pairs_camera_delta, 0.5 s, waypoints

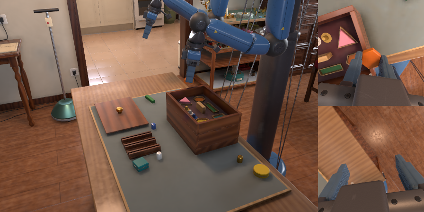R -68 -401 1542, -31 81 50, 9 -50 86, 94. L 125 -119 1149, -11 86 51, 9 -50 86, 35. Base. Camera 1436, -2 -87 -50

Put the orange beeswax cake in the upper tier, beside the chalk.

R: position x=+0 y=+0 z=+0 | L: position x=+41 y=+30 z=-31 rotation rx=-0.1 ry=+2.4 rz=+1.4 grip=-6 | base forward=+0 left=+0 turn_left=+0.0
